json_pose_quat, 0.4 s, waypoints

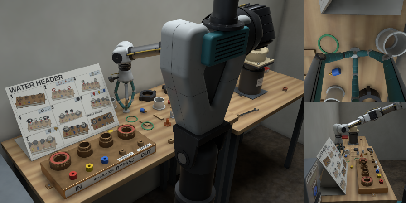R 678 -243 31, 0 0 -100, 87 -49 0, 10, tips 0 -11 200, 10 5 200, -10 6 200. Base. Camera -439 560 787, 67 -58 -47, -65 -76 1
{"arm": {"position": [0.678, -0.243, 0.031], "rotation": [0.001, -0.863, -0.505, 0.000], "gripper": 0.010, "thumb": [0.000, -0.011, 0.200], "index": [0.010, 0.005, 0.200], "middle": [-0.010, 0.006, 0.200]}, "base": [0.000, 0.000, 0.000]}

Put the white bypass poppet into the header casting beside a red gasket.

{"arm": {"position": [0.678, -0.243, 0.071], "rotation": [0.002, -0.863, -0.506, -0.001], "gripper": 0.000, "thumb": [0.000, -0.001, 0.196], "index": [-0.004, -0.002, 0.194], "middle": [0.003, -0.002, 0.193]}}
